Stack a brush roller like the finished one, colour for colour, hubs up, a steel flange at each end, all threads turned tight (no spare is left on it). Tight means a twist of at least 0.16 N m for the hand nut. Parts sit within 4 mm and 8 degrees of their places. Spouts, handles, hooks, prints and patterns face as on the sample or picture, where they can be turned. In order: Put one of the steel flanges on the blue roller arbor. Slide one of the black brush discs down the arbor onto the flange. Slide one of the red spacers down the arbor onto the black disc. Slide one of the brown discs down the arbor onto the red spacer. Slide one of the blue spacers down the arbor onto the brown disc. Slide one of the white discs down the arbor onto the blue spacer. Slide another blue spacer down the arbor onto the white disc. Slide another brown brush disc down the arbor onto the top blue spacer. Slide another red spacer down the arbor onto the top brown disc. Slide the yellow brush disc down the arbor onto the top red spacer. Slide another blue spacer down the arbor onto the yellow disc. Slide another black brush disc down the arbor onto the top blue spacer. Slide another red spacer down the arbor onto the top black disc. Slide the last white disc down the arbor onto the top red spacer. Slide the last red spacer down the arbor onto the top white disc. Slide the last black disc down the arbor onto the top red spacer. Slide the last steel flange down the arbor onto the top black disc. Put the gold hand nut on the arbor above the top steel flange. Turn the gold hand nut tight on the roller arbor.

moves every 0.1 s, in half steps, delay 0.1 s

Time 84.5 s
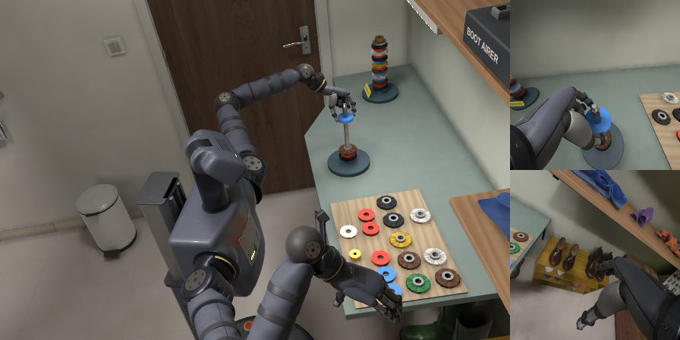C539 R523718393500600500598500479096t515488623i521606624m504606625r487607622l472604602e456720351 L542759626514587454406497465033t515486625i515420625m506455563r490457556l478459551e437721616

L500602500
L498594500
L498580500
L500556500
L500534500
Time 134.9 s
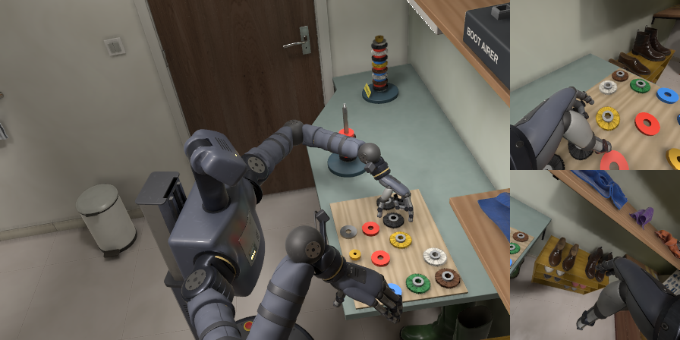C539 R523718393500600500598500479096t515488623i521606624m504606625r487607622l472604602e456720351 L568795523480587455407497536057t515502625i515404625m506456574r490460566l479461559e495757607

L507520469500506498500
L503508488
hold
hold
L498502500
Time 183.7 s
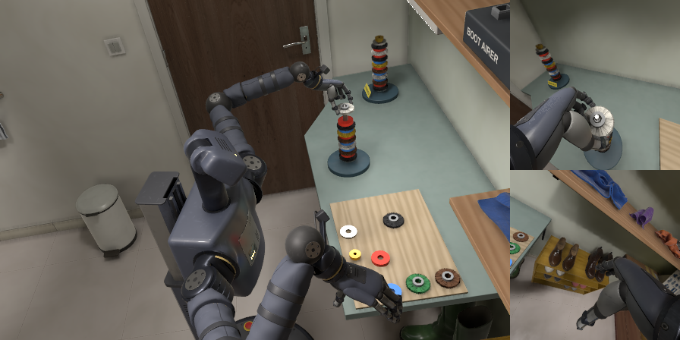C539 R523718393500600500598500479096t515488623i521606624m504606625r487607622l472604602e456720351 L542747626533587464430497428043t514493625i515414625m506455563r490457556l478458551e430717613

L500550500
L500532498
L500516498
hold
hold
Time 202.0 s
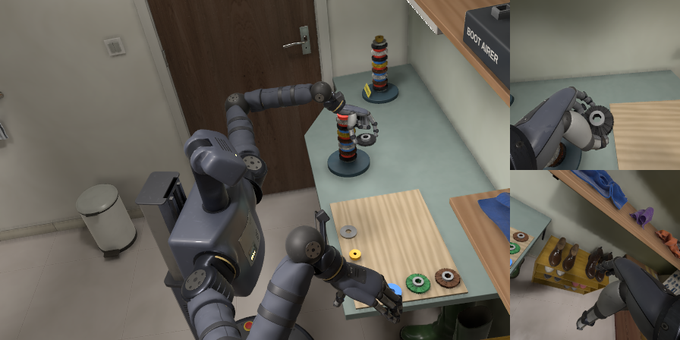C539 R523718393500600500598500479096t515488623i521606624m504606625r487607622l472604602e456720351 L553752588516587454407498463042t515491624i515412625m506456563r490458556l478458551e446724618

L474432578500472502500
L472440584500470500500
L470452587502470500500
L469466593502470500500
L469478593500472500500
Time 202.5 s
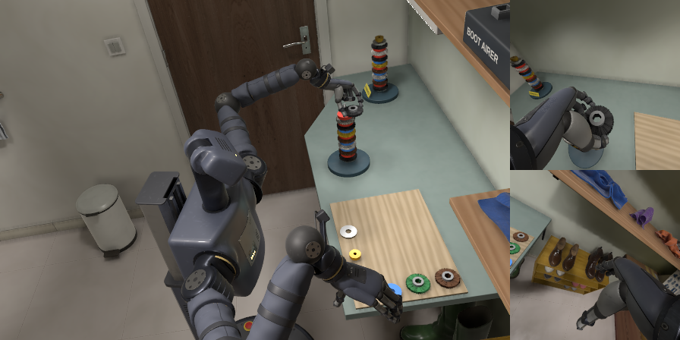C539 R523718393500600500598500479096t515488623i521606624m504606625r487607622l472604602e456720351 L546737610528587460421497439042t515491624i515412625m506456563r490458556l478458551e437720616

L475492576500478500500
L483500555500484500500
L491502527
L497502508502496500500
L500500500
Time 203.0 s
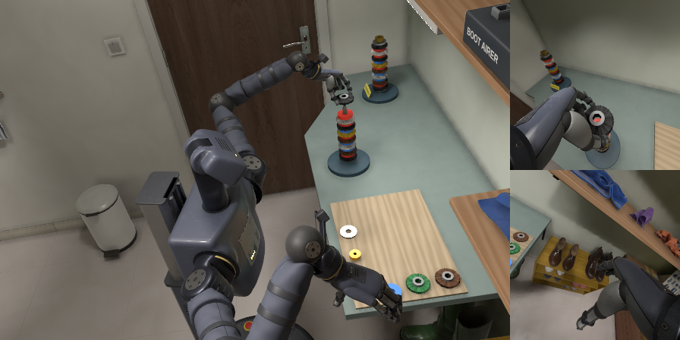C539 R523718393500600500598500479096t515488623i521606624m504606625r487607622l472604602e456720351 L542735626533587464431497428042t515491624i515412625m506456563r490458556l478458551e432719614

hold
L500502500
L500516500
L500530500
L500534500
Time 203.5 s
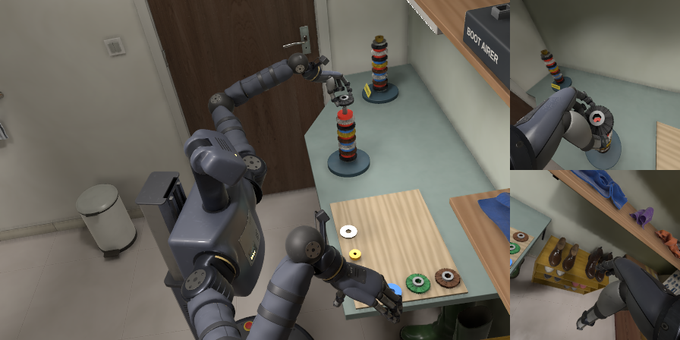C539 R523718393500600500598500479096t515488623i521606624m504606625r487607622l472604602e456720351 L542738626534588465432497427042t515491624i515412625m506456563r490458556l478458551e432719614

L500532500
L500532500
L500532498
L500530498
L500526500
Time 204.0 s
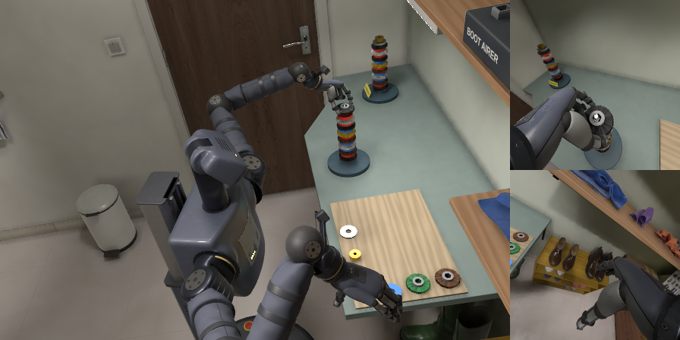C539 R523718393500600500598500479096t515488623i521606624m504606625r487607622l472604602e456720351 L542747626534588465432497427042t515491624i515412625m506456563r490458556l478458551e430720614

L500514500
hold
L498500498
hold
L500500500t500491500i500510500r500499500
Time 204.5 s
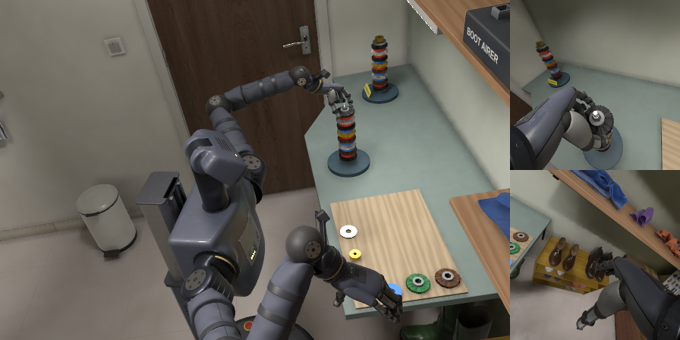C539 R523718393500600500598500479096t515488623i521606624m504606625r487607622l472604602e456720351 L542750626534588465432497427042t515491624i515412625m506456563r490458556l478458551e429721614

L502498500t500497500i500503500r500499500
L502496502t500501500i500499500r500501500
L502498502t500502500i500498500r500501500
Lt500503500i500497500
Lt500504500i500496500
Lt500507500i500496500m500501505r500500503l500501501
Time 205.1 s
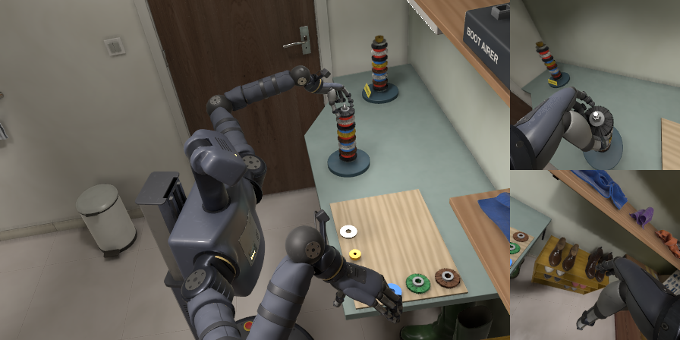C539 R523718393500600500598500479096t515488623i521606624m504606625r487607622l472604602e456720351 L542749626534588465432497427046t515494624i515410625m506456563r490458556l478458551e430721614

L500498500m500500506r500501504l501502505
L498480500m500499507r500501507l500501504
L498454502m500500506l500501503
L497436490500510500500m500501505r500501504l500500502
L497428470498524500500t500499500i500501500r500500503l501501504
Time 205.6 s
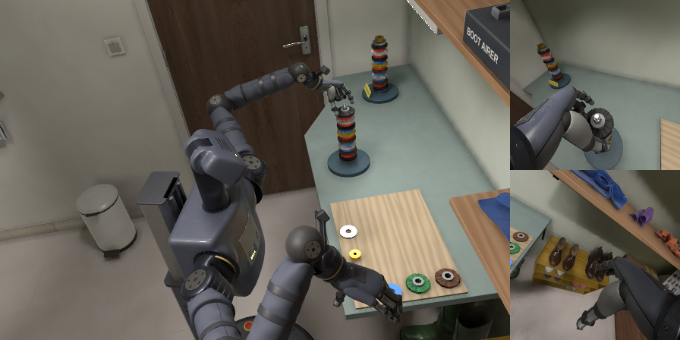C539 R523718393500600500598500479096t515488623i521606624m504606625r487607622l472604602e456720351 L542745626534588465432497427055t515501625i514406625m506456571r490459563l478460555e430720614

L494452441500534500500t500496500i500505500m500500502
L490490415500538500500
L489524403500538500500t500496500i500504500l500500501
L489546403500538500500
L491560407498536500500t501500500
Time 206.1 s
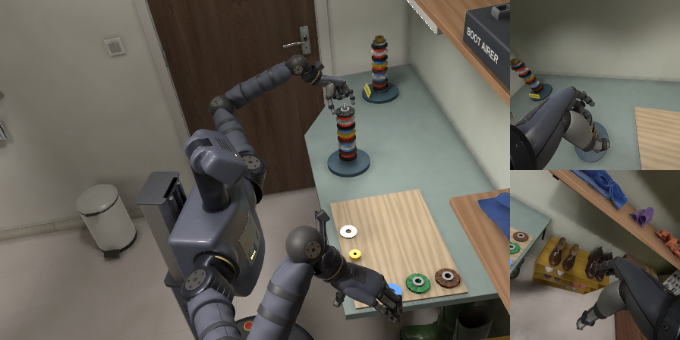C539 R523718393500600500598500479096t515488623i521606624m504606625r487607622l472604602e456720351 L539737609522588457414497450048t515497625i515410625m506456574r490459566l479461559e432723615

L490566411498534500500t500498500i500502500
L490570415500534500500t500500499i501500500
L490572415500534500500t500497500i501503500
L492572415500534500500t500499500i501500500
L492572415500534502500
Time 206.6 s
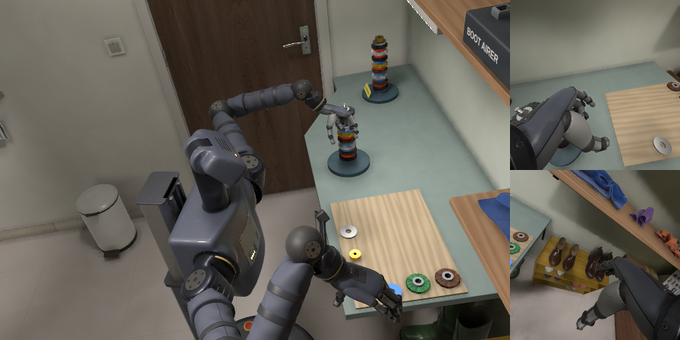C539 R523718393500600500598500479096t515488623i521606624m504606625r487607622l472604602e456720351 L536755584507588452402498480046t515495624i515412625m506456574r490459566l479461560e430728615

L492572415500534502500t500501500i500499500
L492574417498534500500
L492572415498534500500
L492572415500536500500
L492572415500536500500
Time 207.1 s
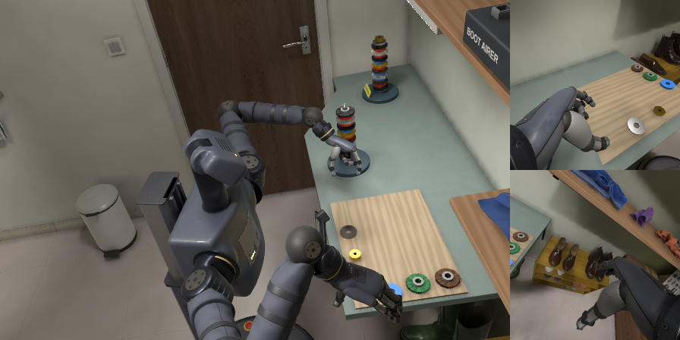C539 R523718393500600500598500479096t515488623i521606624m504606625r487607622l472604602e456720351 L533773564493587452400497509045t515495624i516412625m506456574r490459566l479461560e439730618

L490572415500534500500
L490572415500532500500
L492570415500534500500
L493560427500530498500
L495544445500522498500
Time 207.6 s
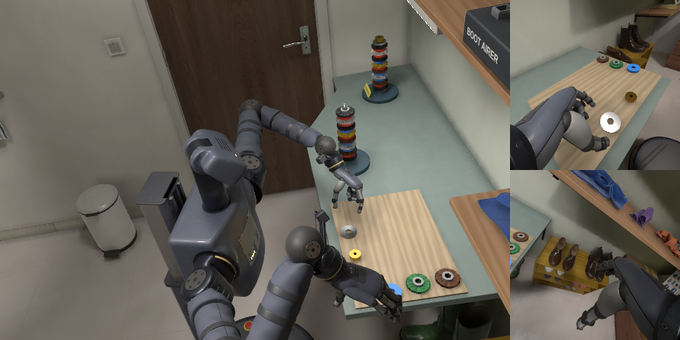C539 R523718393500600500598500479096t515488623i521606624m504606625r487607622l472604602e456720351 L530794538476587458410497544045t515495624i516412625m506456574r490459566l479461560e460734619

L495524469500512500500
L497510490
hold
hold
hold
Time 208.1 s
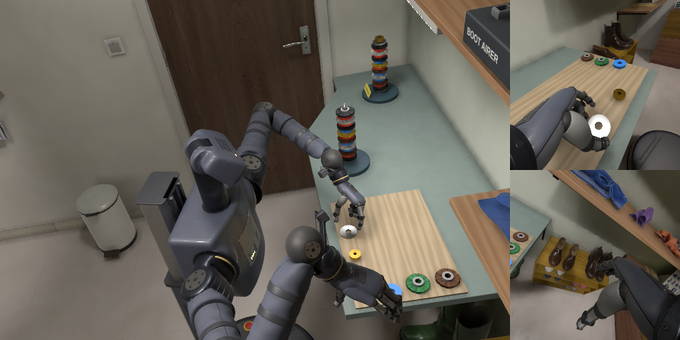C539 R523718393500600500598500479096t515488623i521606624m504606625r487607622l472604602e456720351 L529801531472587460415497553045t515495624i516412625m506456574r490459566l479461560e468737618

hold
L500514500
L500532500
L500540500
L500536502
L489520507
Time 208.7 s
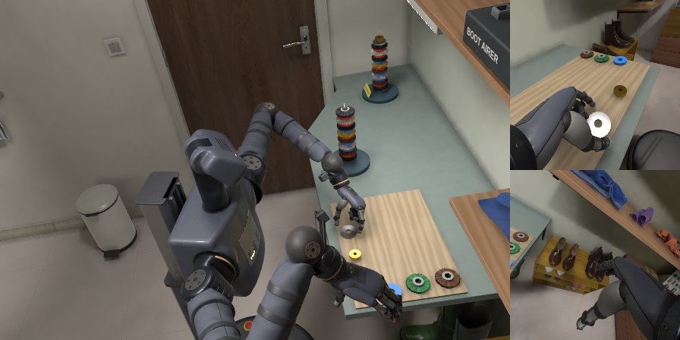C539 R523718393500600500598500479096t515488623i521606624m504606625r487607622l472604602e456720351 L529806531472587460415497553045t515495624i516412625m506456574r490459566l479461560e470738618

L479508512498500498500
L479504512495500491500
L483504508491500485500
L489506507490500483500i499501500
L491508507491500487500
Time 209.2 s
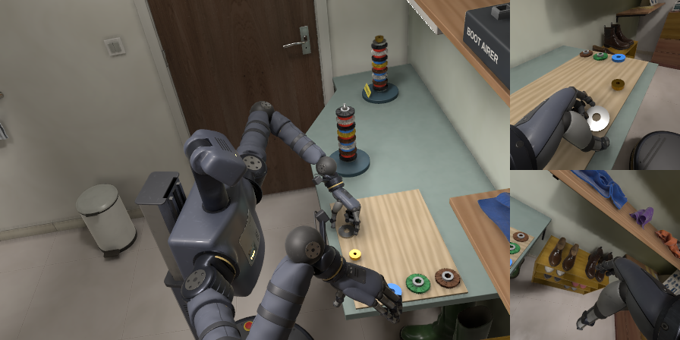C539 R523718393500600500598500479096t515488623i521606624m504606625r487607622l472604602e456720351 L525809533477587457415504553046t515495624i515411625m506456574r490459566l479461560e466736619

hold
hold
L500500500500500500500i500502500
Lt499495500i500501500
hold
hold
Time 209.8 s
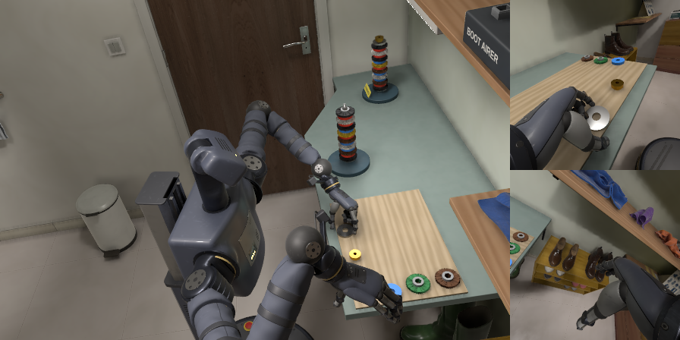C539 R523718393500600500598500479096t515488623i521606624m504606625r487607622l472604602e456720351 L525810534482587454416511553044t515493624i515411625m506456574r490459566l479461560e463735619

Lt500496500
Lt500496500
Lt500496500
Lt500499500i500504500
Lt500495500i501508501m500500498r500500498l500500498
Lt500492499i501511500m500500497r500500497l501500497
Lt500491499m500500497
